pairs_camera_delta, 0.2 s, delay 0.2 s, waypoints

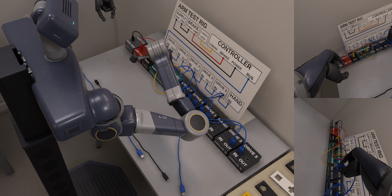R 69 -124 1336, 24 64 73, -5 -75 66, 2, tips 15 35 125, 16 60 126, 6 45 62, -10 43 56, -22 41 51. L -183 -377 1418, 18 84 51, -85 40 -36, 15, tips 16 -26 124, 15 -68 125, 6 -43 74, -10 -40 66, -21 -39 60. Base. Camera 1117, 0 -67 -74

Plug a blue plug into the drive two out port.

R: position x=+60 y=+7 z=+8 rotation rx=+4.7 ry=+0.9 rz=-16.8 grip=-2 thumb thumb_x=+4 thumb_y=+32 thumb_z=-15 index index_x=+6 index_y=-31 index_z=-15 middle middle_x=+0 middle_y=+0 middle_z=+0 ring ring_x=+0 ring_y=+0 ring_z=+0 little little_x=+1 little_y=+0 little_z=+0 | L: position x=+0 y=+0 z=-1 rotation rx=+0.0 ry=+0.3 rz=+0.1 grip=-1 thumb thumb_x=+0 thumb_y=+0 thumb_z=+0 index index_x=-1 index_y=+0 index_z=+0 middle middle_x=+0 middle_y=+0 middle_z=+0 ring ring_x=+0 ring_y=+0 ring_z=+0 little little_x=+0 little_y=+0 little_z=+0 | base forward=+0 left=+0 turn_left=+0.0
